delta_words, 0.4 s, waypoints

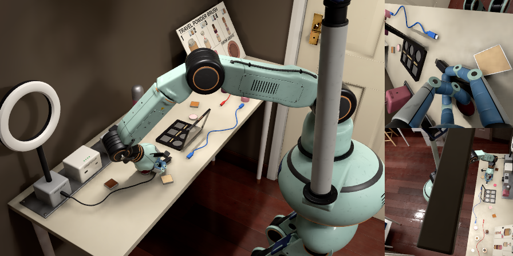R -108 942 1045, 46 73 50, -49 68 -55, 13, tips 0 28 100, 7 -3 141, -7 -3 141. Base. Camera 1084, 0 60 80, 100 0 0

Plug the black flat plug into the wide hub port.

R right 0 open 4t500500502i484498489m517498490 B500500500
